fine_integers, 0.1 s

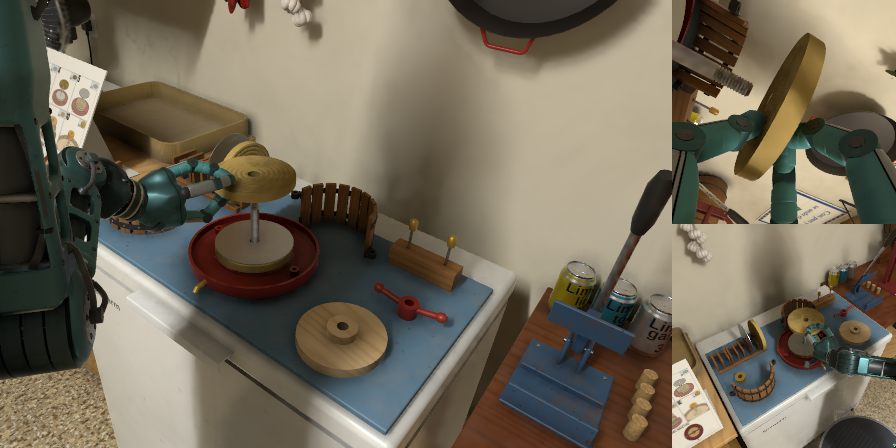R 427 25 203, 92 -40 0, 1 0 100, 9, tips 0 -25 153, 6 3 148, -6 3 149. Base. Camera -188 -418 611, 78 30 -54, 41 -91 8
42683,2520,20331,13776,9069,8987,887,0,-2486,15282,587,339,14797,-570,329,14912,0,0,0

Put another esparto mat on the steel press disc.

42565,2596,19735,13766,8933,8980,2510,0,1118,13107,-2009,-1359,12298,2228,-1470,12020,-15,0,-1
